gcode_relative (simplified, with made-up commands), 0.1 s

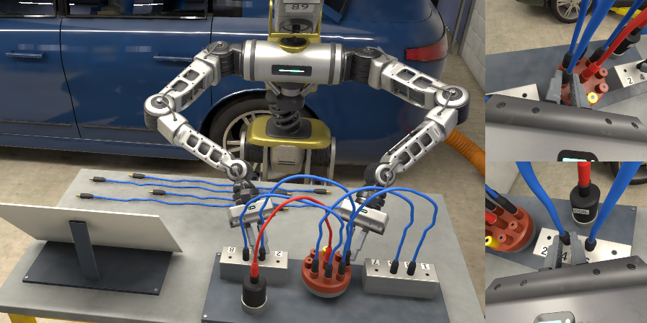R 596 -43 101, 68 33 -66, 42 -91 -3, 15. L 601 167 121, 69 -33 -65, -43 -90 1, 15. Base. Camera 1454 17 970, -81 -10 -57, -12 99 0

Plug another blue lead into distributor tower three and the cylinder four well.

T1 G91 G1 X-0.1 Y0.0 Z-4.5 A0.0 B0.0 C0.0 S0.2
T2 G91 G1 X0.0 Y0.0 Z-4.7 A0.0 B0.0 C0.0 S0.2
